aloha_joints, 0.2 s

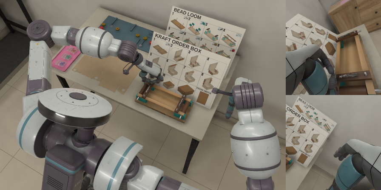R joints 120 90 -41 120 -87 94 -150, 545 -478 1127, 0 1 -100, 100 0 0, 119, tips 21 -14 152, 30 130 154, 6 130 155. L joints 139 39 -96 120 88 -50 17, 627 -56 889, 1 0 -100, -39 92 -1, 1, tips 24 -41 133, 27 -71 135, 9 -55 85. Torso joints 251. Base. Camera -93 -442 2068, 45 28 -85, 47 -88 -5
[2.430, 0.689, -1.684, 2.102, 1.530, -0.877, 0.296, 0.01, 0.024, -0.041, 0.133, 0.027, -0.071, 0.135, 0.009, -0.055, 0.085, 2.097, 1.574, -0.713, 2.095, -1.522, 1.639, -2.614, 1.00, 0.021, -0.014, 0.152, 0.030, 0.130, 0.154, 0.006, 0.130, 0.155, 0.251, 0.000, 0.000, 0.000]

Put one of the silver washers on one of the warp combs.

[2.423, 0.686, -1.689, 2.097, 1.532, -0.881, 0.292, 0.00, 0.024, -0.043, 0.132, 0.027, -0.070, 0.134, 0.009, -0.055, 0.085, 2.096, 1.572, -0.714, 2.093, -1.524, 1.640, -2.614, 1.00, 0.021, -0.014, 0.152, 0.030, 0.130, 0.154, 0.006, 0.130, 0.155, 0.251, 0.000, 0.000, 0.000]
